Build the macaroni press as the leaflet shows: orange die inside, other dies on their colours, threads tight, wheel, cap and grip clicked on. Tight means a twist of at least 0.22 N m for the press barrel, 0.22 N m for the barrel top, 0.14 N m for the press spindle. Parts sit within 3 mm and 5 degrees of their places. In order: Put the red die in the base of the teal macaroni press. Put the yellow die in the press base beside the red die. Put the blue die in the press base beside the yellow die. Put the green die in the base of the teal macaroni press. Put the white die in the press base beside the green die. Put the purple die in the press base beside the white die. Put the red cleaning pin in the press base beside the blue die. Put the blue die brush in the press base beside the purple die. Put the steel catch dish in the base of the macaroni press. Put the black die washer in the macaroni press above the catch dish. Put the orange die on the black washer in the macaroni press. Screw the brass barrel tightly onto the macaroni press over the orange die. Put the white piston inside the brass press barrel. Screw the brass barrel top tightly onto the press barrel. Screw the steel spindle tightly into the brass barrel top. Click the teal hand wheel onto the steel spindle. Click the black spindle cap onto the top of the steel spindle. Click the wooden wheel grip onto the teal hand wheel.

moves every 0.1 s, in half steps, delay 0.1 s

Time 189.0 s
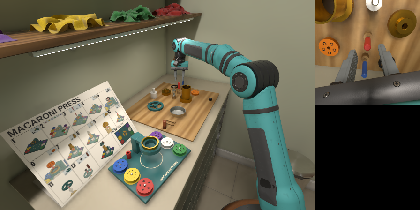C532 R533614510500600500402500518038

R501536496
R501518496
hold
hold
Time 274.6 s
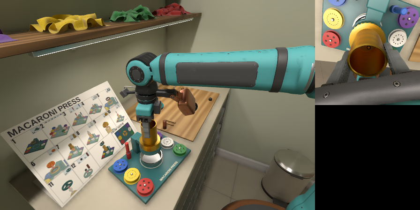C532 R489598363500600500518500598058

R501498498500500500514
hold
hold
hold
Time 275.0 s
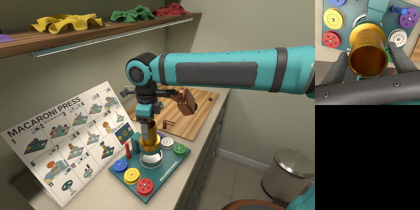C532 R489598363500600500518500598072

R502498499500474500500
R502498499500432500500
R502498499500392500500
R502498499500368500500
R502498499500360500500
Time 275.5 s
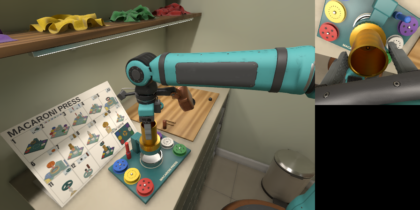C532 R489598363500600500480500598072

R502498499500356500500
R502498501500356500500
R502498501502356501500
R500498500501358502500
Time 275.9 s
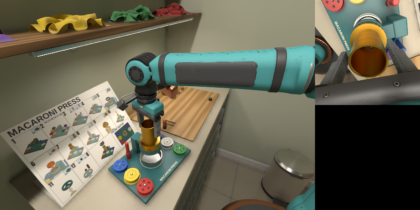C532 R489598363501600500416501553072

R501496498499358502500
R502496499499358502500
R502498499500356500500
R502498499500380500500
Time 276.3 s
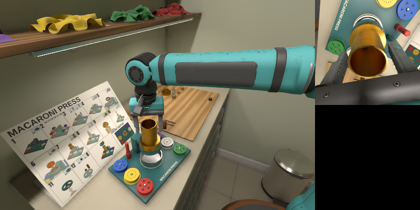C532 R489598363501600500403500476072

R502498499500424500500
R502498501499466502500
hold
R502498501499498502460
